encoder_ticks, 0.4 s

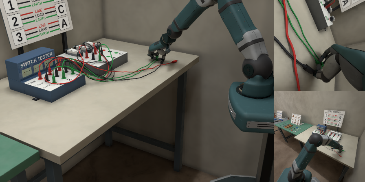R joints 47 33 103 0 -34, 478 -466 1, -12 -37 -92, 93 -36 3, 3, tips 17 32 105, 19 58 106, 7 44 71. Torso joints 477. Base. Camera 374 1338 667, 11 -90 -43, -99 -12 -1
2588,2425,3216,2053,1666,3,17,32,105,19,58,106,7,44,71,477,0,0,2048

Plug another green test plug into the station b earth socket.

2588,2425,3216,2053,1666,7,18,33,106,18,60,107,6,44,74,477,0,0,2048
